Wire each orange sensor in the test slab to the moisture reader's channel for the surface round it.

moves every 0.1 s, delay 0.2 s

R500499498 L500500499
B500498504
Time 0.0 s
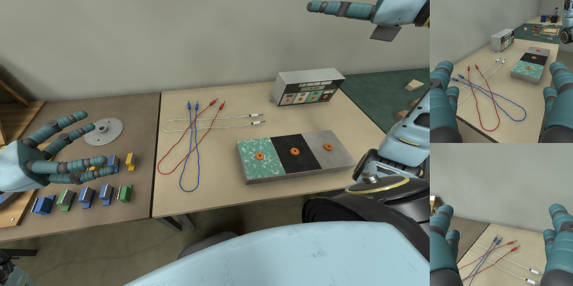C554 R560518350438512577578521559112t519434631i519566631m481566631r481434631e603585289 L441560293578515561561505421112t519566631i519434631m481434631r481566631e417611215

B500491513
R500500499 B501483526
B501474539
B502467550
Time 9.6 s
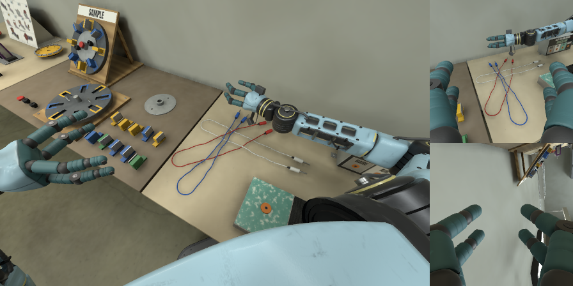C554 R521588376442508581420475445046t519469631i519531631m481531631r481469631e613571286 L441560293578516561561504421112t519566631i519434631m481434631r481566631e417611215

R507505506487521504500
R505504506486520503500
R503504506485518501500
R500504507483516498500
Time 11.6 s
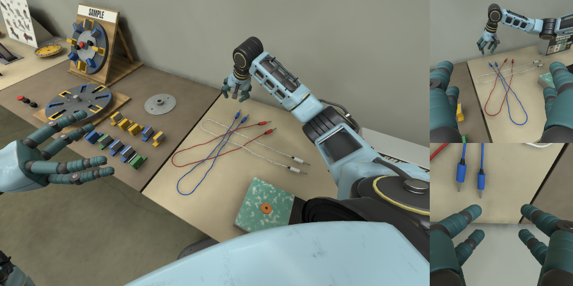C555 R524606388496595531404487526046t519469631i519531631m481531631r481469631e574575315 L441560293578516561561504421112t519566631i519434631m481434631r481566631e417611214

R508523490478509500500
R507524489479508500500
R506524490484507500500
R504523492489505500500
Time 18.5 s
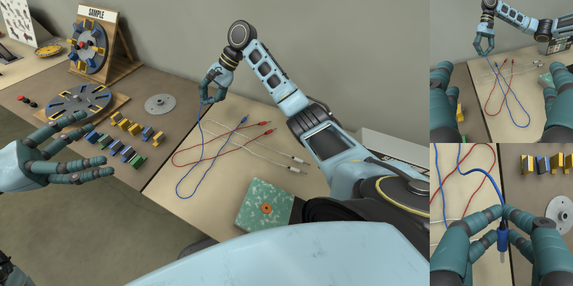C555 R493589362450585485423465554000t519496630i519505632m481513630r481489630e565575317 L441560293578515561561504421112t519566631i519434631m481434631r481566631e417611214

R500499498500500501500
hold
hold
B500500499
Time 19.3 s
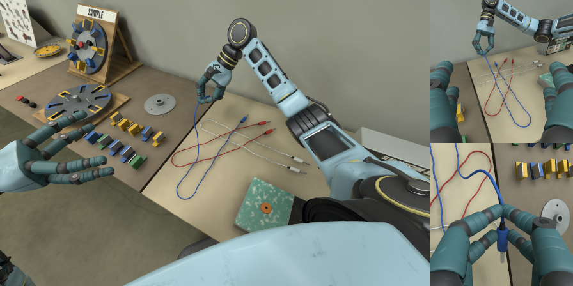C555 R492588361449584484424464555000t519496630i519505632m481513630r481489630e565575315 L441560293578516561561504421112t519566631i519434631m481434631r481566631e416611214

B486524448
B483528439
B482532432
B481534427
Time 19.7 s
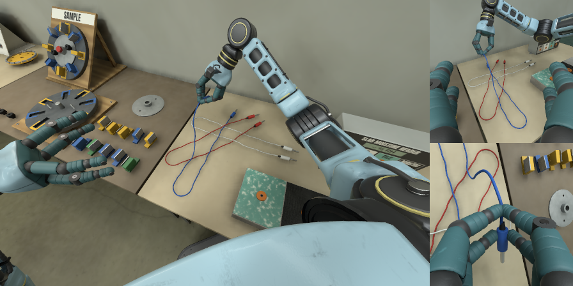C555 R492588361449584484424464555000t519496630i519505632m481513630r481489630e566575314 L441560293578516561561504421112t519566631i519434631m481434631r481566631e415611215

B481535424
B480536423
B480535424
B481534428
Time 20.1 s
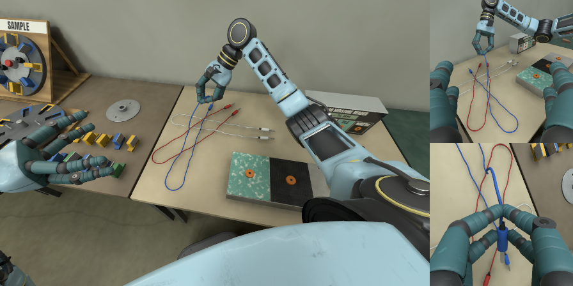C554 R492588361449584484424464555000t519496630i519505632m481513630r481489630e566575314 L441560293578515561561504421112t519566631i519434631m481434631r481566631e415611215

B483531433
B485528440
B487523449
B489518460
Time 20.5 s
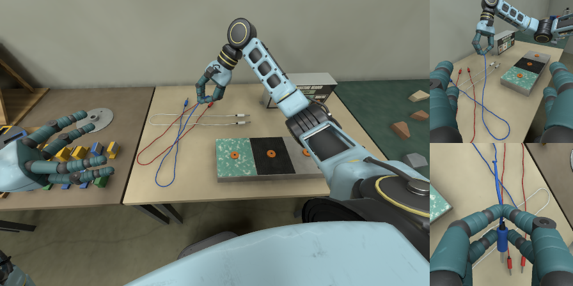C554 R492588361449584484424464555000t519496630i519505632m481513630r481489630e565575315 L441560293578515561561504421112t519566631i519434631m481434631r481566631e416611216

B492513471
B495508483
hold
hold
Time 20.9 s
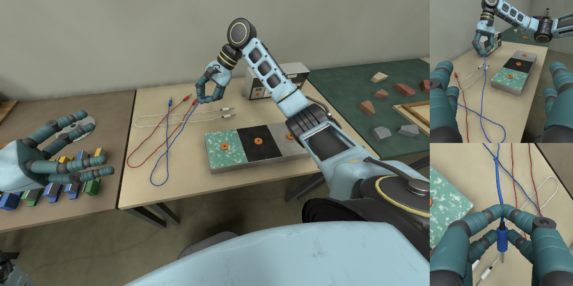C554 R492588361449584484424464555000t519496630i519505632m481513630r481489630e565575317 L441560293578515561561504421112t519566631i519434631m481434631r481566631e417611215

hold
hold
hold
hold
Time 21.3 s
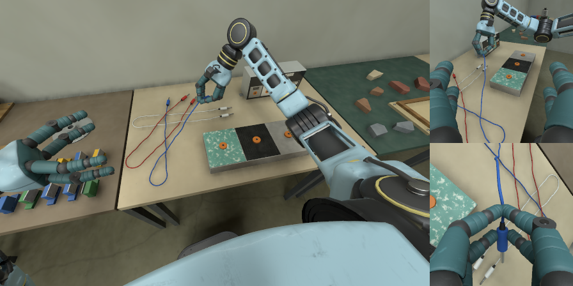C555 R492588361449584484424464555000t519496630i519505632m481513630r481489630e564575317 L441560293578516561561504421112t519566631i519434631m481434631r481566631e417611214

hold
hold
R502500497497503501500
R505501494494507503500
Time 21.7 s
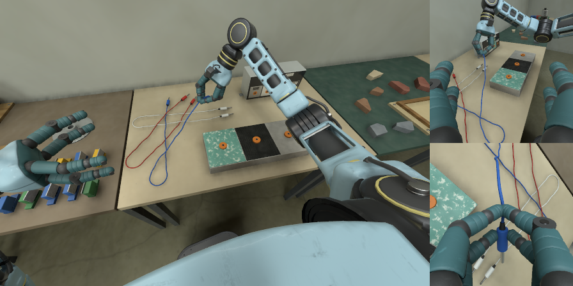C555 R492588361449584484424464555000t519496630i519505632m481513630r481489630e564575317 L441560293578515561561504421112t519566631i519434631m481434631r481566631e417611214

R507502490490512505500
R509503488487515506500
R511504487485516507500
R511504487485516509500
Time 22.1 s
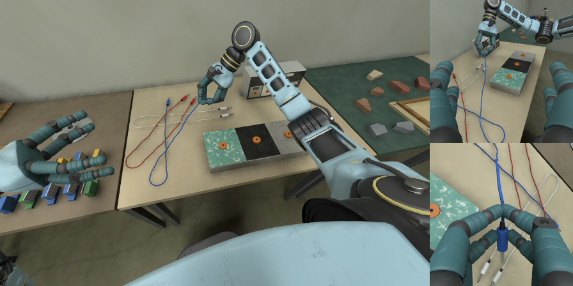C555 R494589359443580483433467566000t519496630i519506632m481513630r481489630e568579315 L441560293578515561561504421112t519566631i519434631m481434631r481566631e417611214

R511504486485517510500
R511504486486517510500
R511504485487517511500
R511504485487516512500
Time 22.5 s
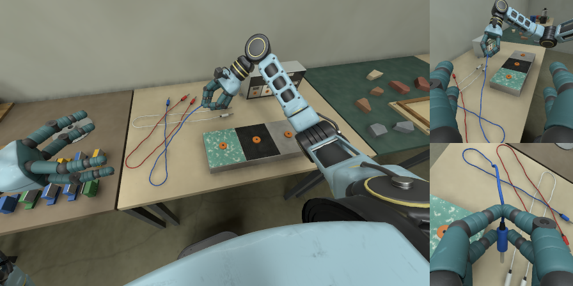C555 R497590354431570482451474583000t519496630i519506632m481513630r481489630e575586309 L441560293578515561561504421112t519566631i519434631m481434631r481566631e417611214

R511504485488516513500
R511504485488516514500
R511505485489516515500t500532475
R511505485490516515500
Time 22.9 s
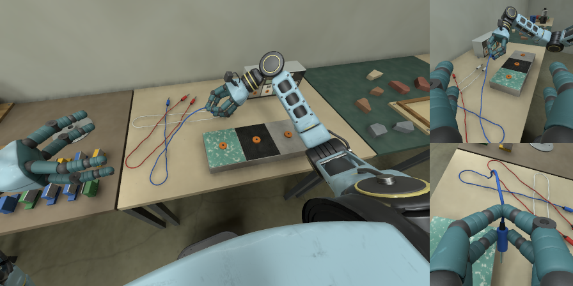C555 R500591350419557487472481594000t519497630i519506632m481513630r481489630e582594299 L441560293578515561561504421112t519566631i519434631m481434631r481566631e417611214

R510505485491516516500
R510506484492516517500
R510506484494515517500
R510506484495515518500
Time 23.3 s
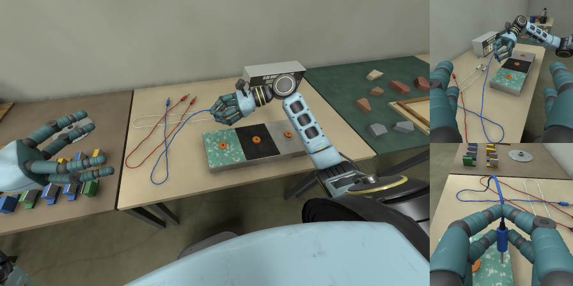C555 R503593345408540499494489599000t519497630i519505632m481513630r481489630e588602285 L441560293578515561561504421112t519566631i519434631m481434631r481566631e417611215

R510506484496515518500
R510507484497515518500
R510507484498515519500
R510507484500515519500
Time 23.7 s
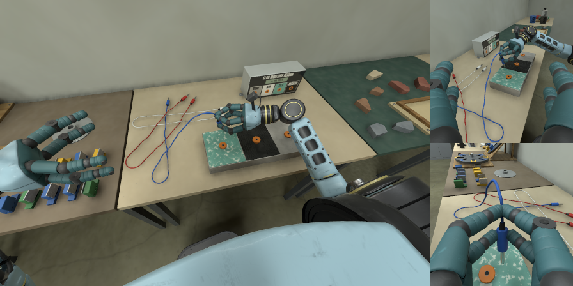C554 R507594340403520514513495599000t519497630i519505632m481513630r481489630e587609266 L441560293578515561561504421112t519566631i519434631m481434631r481566631e417611215

R510508485501516518500
R509509486502515517500
R507509489502512514500
R504508493502508509500
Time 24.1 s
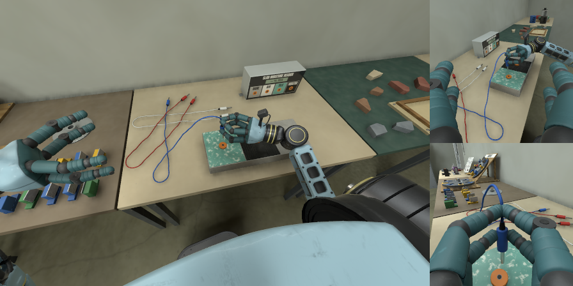C554 R510597336405499532532500595000t519497630i519505632m481513630r481489630e580612246 L441560293578515561561504421112t519566631i519434631m481434631r481566631e417611215

hold
hold
R500500499500500501500
R500500499
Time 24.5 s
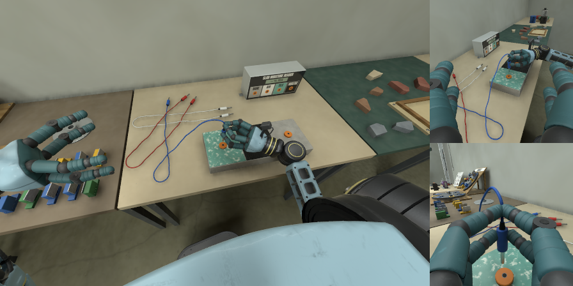C554 R511599335408491538539501592000t519497630i519505632m481513630r481489630e575613239 L441560293578515561561504421112t519566631i519434631m481434631r481566631e417611215

hold
hold
R501507500
R501514501501500499500
R501517501
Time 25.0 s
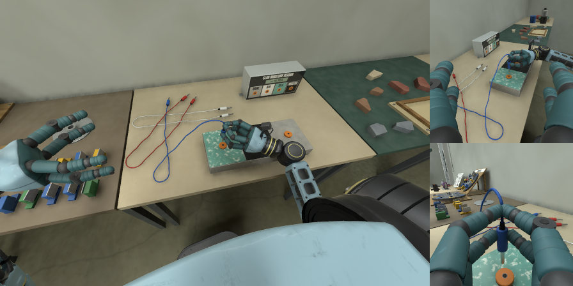C554 R511599335408491538538502592000t519497630i519505632m481513630r481489630e574613239 L441560293578515561561504421112t519566631i519434631m481434631r481566631e417611215

R501515500
R500512500
R500510499
R500508499
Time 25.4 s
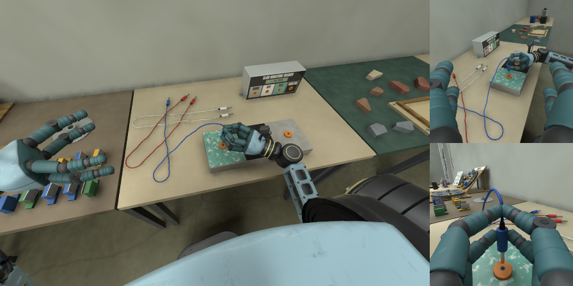C554 R511604335408491538538500592000t519497630i519505632m481513630r481489630e573613239 L441560293578515561561504421112t519566631i519434631m481434631r481566631e417611215

R501507499
R501505499
hold
hold
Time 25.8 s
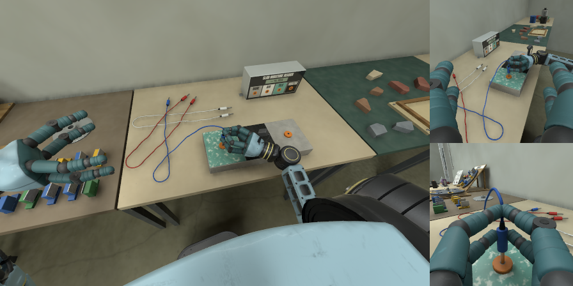C554 R511607335408491538538500592000t519497630i519505632m481513630r481489630e572613239 L441560293578515561561504421112t519566631i519434631m481434631r481566631e417611215

hold
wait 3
R501500500
hold
hold
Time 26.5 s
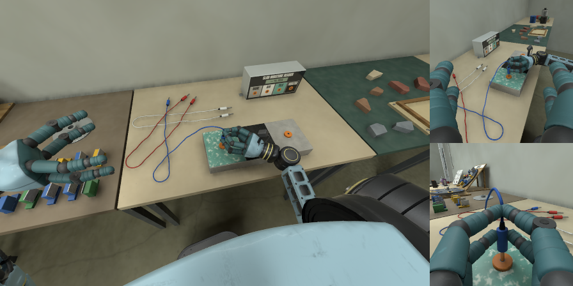C554 R511608335408491538538500592000t519497630i519505632m481513630r481489630e572613239 L441560293578515561561504421112t519566631i519434631m481434631r481566631e417611215

hold
R500504500499500497500
R500508500498500495500
R500512499498500495500
R500515499
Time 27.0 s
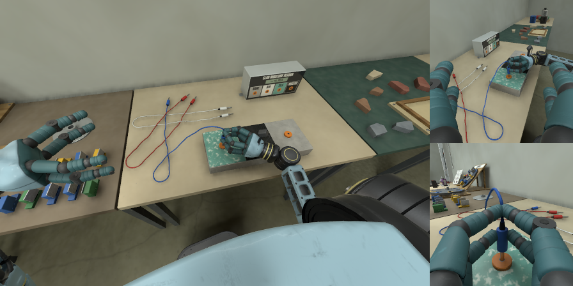C554 R511608336408493538538500592000t519497630i519505632m481513630r481489630e573613239 L441560293578515561561504421112t519566631i519434631m481434631r481566631e417611215

R501515500
R501515500
R501516500
R501515501
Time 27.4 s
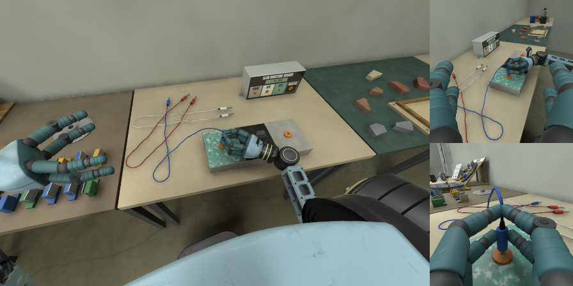C554 R511611336408495538538500592000t519497630i519505632m481513630r481489630e573613240 L441560293578515561561505421112t519566631i519434631m481434631r481566631e417611216

hold
hold
hold
hold
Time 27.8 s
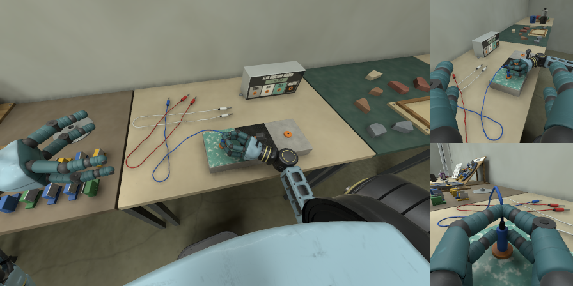C554 R511614336408495538538500592000t519497630i519505632m481513630r481489630e573613240 L441560293578515561561505421112t519566631i519434631m481434631r481566631e417611216

R501503500
R501498500
R501497500
hold
hold
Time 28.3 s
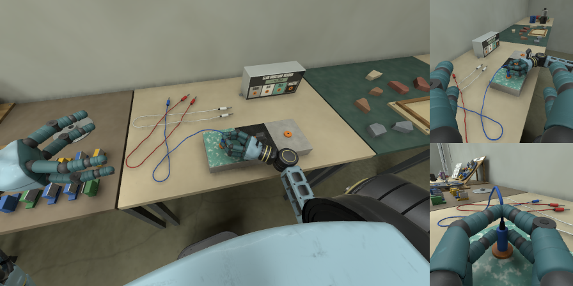C554 R511613336408496538538500592000t519497630i519505632m481513630r481489630e573613239 L441560293578515561561504421112t519566631i519434631m481434631r481566631e417611215

hold
R501499499t500528480i500458461m500458467r500541467
R501500499t500508493i500480484m500477487r500521487
Rt500482500i500512498m500506499r500492499
R502500499t500473501i500526500m500517501r500481501
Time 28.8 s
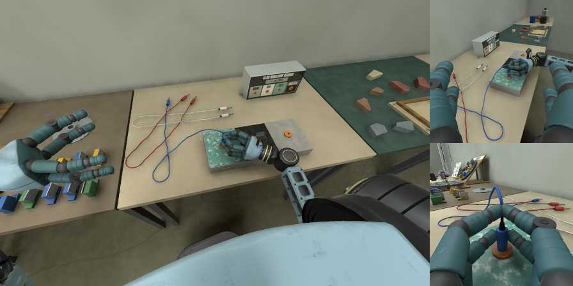C554 R511613335408497538538501592000t519496630i519505631m481513630r481489630e573613239 L441560293578515561561504421112t519566631i519434631m481434631r481566631e417611215

R506500497t500472502i500530501m500520501r500479501
R511499495t500484501i500521501m500516501
R516496493500498498500t500496500i500508500m500507500r500493500
R520492492500496496500i500501500m500501500r500499500
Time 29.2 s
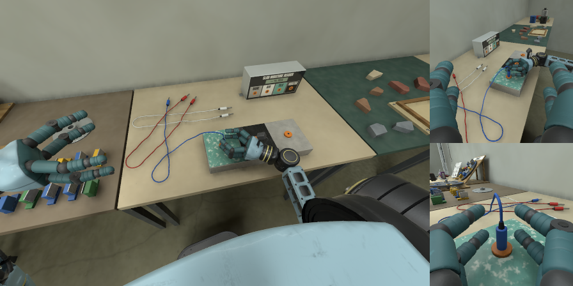C554 R513613335408497538538500592046t519468631i519530631m481530631r481470631e574613238 L441560293578515561561504421112t519566631i519434631m481434631r481566631e417611215

R519480493500493491500
R515467497500490487500
R504458503501488483500
R493456509502486482500
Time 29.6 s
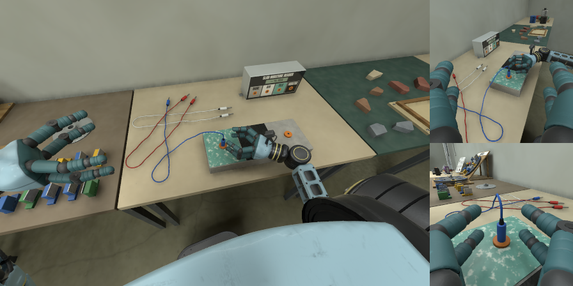C554 R519608333405505532532497595047t519469631i519532631m481531631r481469631e582610240 L441560293578515561561504421112t519566631i519434631m481434631r481566631e417611215

R481460515504485482500
R474466519505485483500
R470473523506486483500
R467480524506486483500
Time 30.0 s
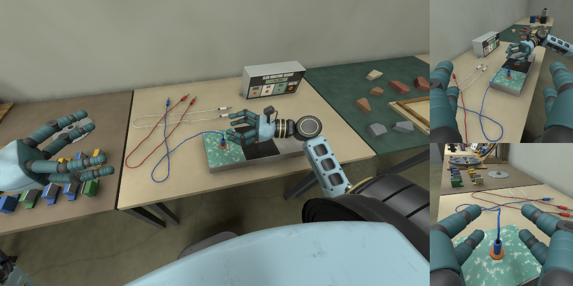C554 R514594337404525516513489599047t519469631i519532631m481531631r481469631e593606261 L441560293578515561561504421112t519566631i519434631m481434631r481566631e416611215

R465486526507486484500
R464491526508485484500
R465495526509485485500
R466497524509486486500
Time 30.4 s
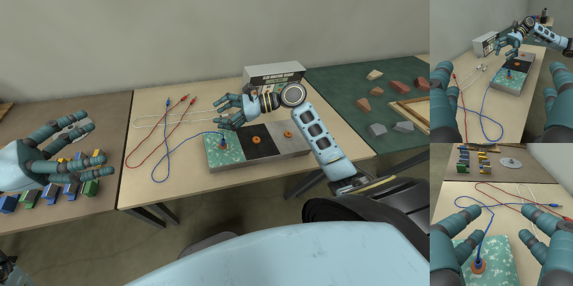C554 R502589345409542502493481598047t519469631i519532631m481531631r481469631e591598287 L441560293578516561561504421112t519566631i519434631m481434631r481566631e416611215

R473498519508489490500
R480498512506493493500
R489499505
hold
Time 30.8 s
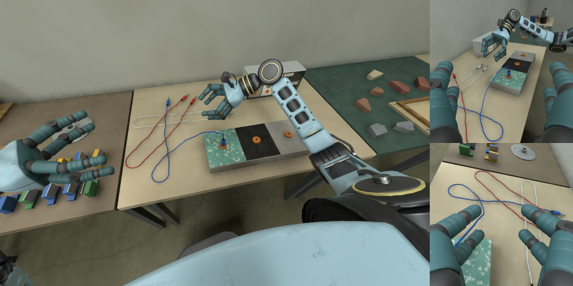C555 R493589352416554494477475594047t519469631i519532631m481531631r481469631e582592301 L441560293578516561561504421112t519566631i519434631m481434631r481566631e417611214

hold
hold
hold
R500500499500499500500 B501499504
B506495514
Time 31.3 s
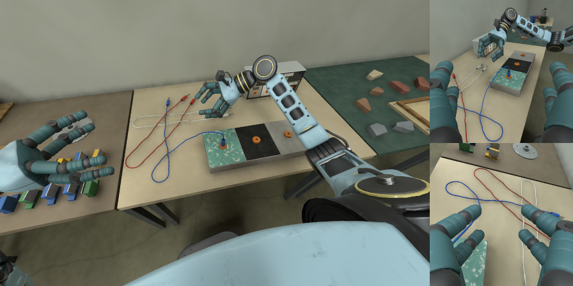C555 R492589353417556494476474593047t519469631i519532631m481531631r481469631e580592302 L441560293578515561561504421112t519566631i519434631m481434631r481566631e417611214

B512490528
B518486543
B522482555
B526479564
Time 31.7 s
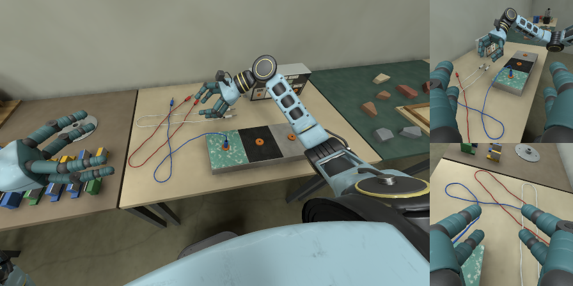C554 R492589353417556493475474593047t519469631i519532631m481531631r481469631e579592306 L441560293578515561561505421112t519566631i519434631m481434631r481566631e417611215

R500499499 B529477570
B530477572
B529478571
B527479566
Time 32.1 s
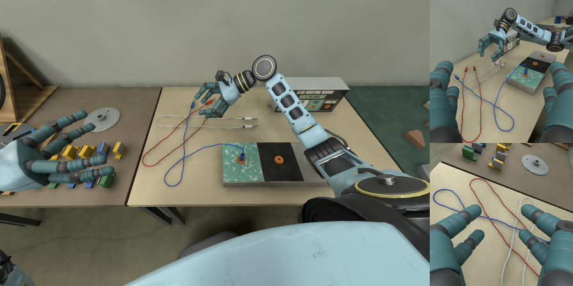C554 R492589353417556493475474593047t519469631i519532631m481531631r481469631e578592307 L441560293578516561561504421112t519566631i519434631m481434631r481566631e417611214

B524481558
B520485547
B514489534
B507494519
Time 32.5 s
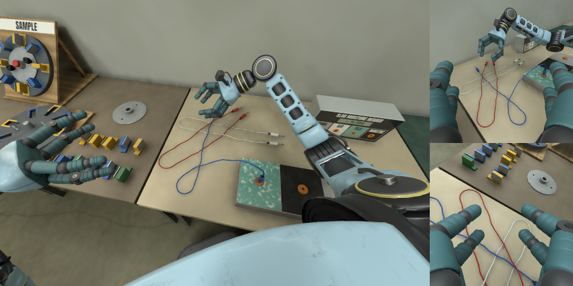C555 R492589353417556493475474593047t519469631i519532631m481531631r481469631e579592304 L441560293578516561561504421112t519566631i519434631m481434631r481566631e417611214

hold
hold
hold
hold
